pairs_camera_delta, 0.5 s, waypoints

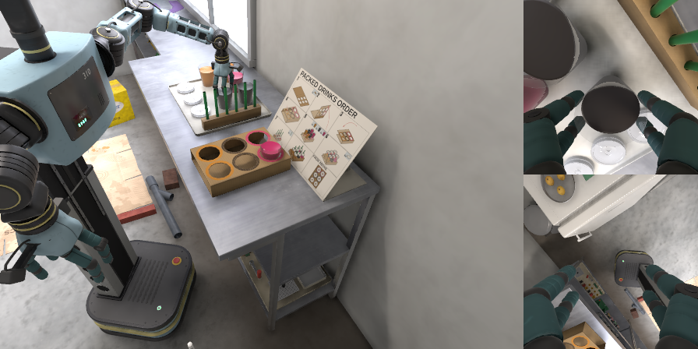R -333 162 558, -1 71 70, -100 -5 3, 84, tips 18 -50 132, 19 50 131, -19 50 131, -19 -50 131. L -167 -379 1404, -1 71 70, -27 67 -69, 63, tips 19 40 131, 19 -39 131, -19 -41 131, -19 42 131. Base. Camera 1698, 1 -71 -70

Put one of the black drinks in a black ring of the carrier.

R: position x=+0 y=-1 z=+0 index index_x=+0 index_y=+0 index_z=+0 middle middle_x=+0 middle_y=+0 middle_z=+0 ring ring_x=+0 ring_y=+0 ring_z=+0 | L: position x=+1 y=-29 z=-28 grip=-17 thumb thumb_x=+0 thumb_y=-9 thumb_z=-1 index index_x=+0 index_y=+13 index_z=-1 middle middle_x=+0 middle_y=+13 middle_z=-1 ring ring_x=+0 ring_y=-13 ring_z=-1 | base forward=+0 left=+0 turn_left=+0.0
